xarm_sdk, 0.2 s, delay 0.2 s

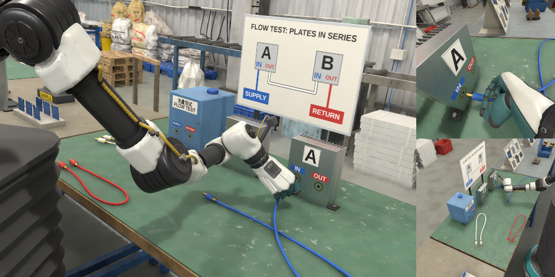R 471 -630 852, 58 -25 -78, -58 -79 -18, 0, tips 16 34 107, 19 54 108, 7 45 62, -10 43 56, -22 42 51. Base. Camera -581 -549 1347, 94 14 -33, 17 -98 7
arm.set_servo_cartesian([470.9, -629.9, 851.8, -167.3, -37.4, -44.1])
arm.set_gripper_position(1)
arm.move_thumb(16.0, 34.4, 106.8)
arm.move_index(18.8, 54.1, 108.4)
arm.move_middle(6.5, 44.9, 62.4)
arm.move_ring(-10.0, 43.0, 55.9)
arm.move_little(-21.9, 41.8, 50.7)
base.move(0.0, 0.0, 0.0)

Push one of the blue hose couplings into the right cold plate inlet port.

arm.set_servo_cartesian([480.8, -637.7, 851.1, -167.3, -37.4, -44.2])
arm.set_gripper_position(0)
arm.move_thumb(18.1, 40.8, 103.6)
arm.move_index(20.0, 47.6, 104.6)
arm.move_ring(-10.2, 43.3, 55.8)
arm.move_little(-21.2, 40.9, 51.4)
base.move(0.1, 0.0, 0.0)
